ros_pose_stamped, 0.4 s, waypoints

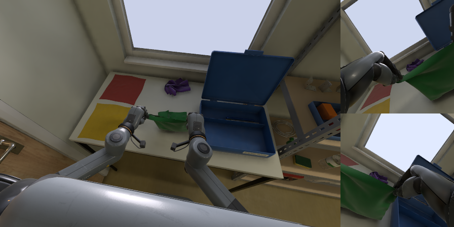R 488 -14 966, 54 14 -83, 84 0 55, 0, tips 15 41 124, 24 49 124, 6 51 125, -13 48 121. L 480 193 963, 55 -17 -82, -83 0 -56, 0, tips 12 -46 122, 23 -42 122, 6 -56 127, -13 -48 121. Base. Head 10 56. Camera 120 12 1557, 55 10 -83, 17 -99 0
right_pose: {position: {x: 0.4877, y: -0.0143, z: 0.9657}, orientation: {x: 0.662, y: 0.689, z: 0.251, w: 0.153}}
right_gripper: {position: 0.0000}
right_thumb: {thumb_x: 0.0150, thumb_y: 0.0410, thumb_z: 0.1243}
right_index: {index_x: 0.0236, index_y: 0.0490, index_z: 0.1244}
right_middle: {middle_x: 0.0056, middle_y: 0.0510, middle_z: 0.1254}
right_ring: {ring_x: -0.0126, ring_y: 0.0475, ring_z: 0.1208}
left_pose: {position: {x: 0.4804, y: 0.1930, z: 0.9632}, orientation: {x: -0.655, y: 0.692, z: -0.262, w: 0.150}}
left_gripper: {position: 0.0000}
left_thumb: {thumb_x: 0.0120, thumb_y: -0.0460, thumb_z: 0.1219}
left_index: {index_x: 0.0230, index_y: -0.0415, index_z: 0.1216}
left_middle: {middle_x: 0.0056, middle_y: -0.0560, middle_z: 0.1274}
left_ring: {ring_x: -0.0126, ring_y: -0.0479, ring_z: 0.1214}
base: {forward: 0.0000, left: 0.0000, turn_left: 0.000}
head: {pan: 0.173, tilt: 0.978}

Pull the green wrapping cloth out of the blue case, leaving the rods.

right_pose: {position: {x: 0.3718, y: -0.0157, z: 0.8561}, orientation: {x: 0.659, y: 0.693, z: 0.245, w: 0.156}}
right_thumb: {thumb_x: 0.0203, thumb_y: 0.0705, thumb_z: 0.1111}
right_index: {index_x: 0.0219, index_y: 0.0321, index_z: 0.1174}
right_middle: {middle_x: 0.0056, middle_y: 0.0405, middle_z: 0.1209}
right_ring: {ring_x: -0.0121, ring_y: 0.0475, ring_z: 0.1208}
left_pose: {position: {x: 0.3630, y: 0.1925, z: 0.8553}, orientation: {x: -0.654, y: 0.695, z: -0.262, w: 0.146}}
left_thumb: {thumb_x: 0.0207, thumb_y: -0.0677, thumb_z: 0.1118}
left_index: {index_x: 0.0219, index_y: -0.0328, index_z: 0.1173}
left_middle: {middle_x: 0.0056, middle_y: -0.0425, middle_z: 0.1204}
left_ring: {ring_x: -0.0126, ring_y: -0.0481, ring_z: 0.1213}
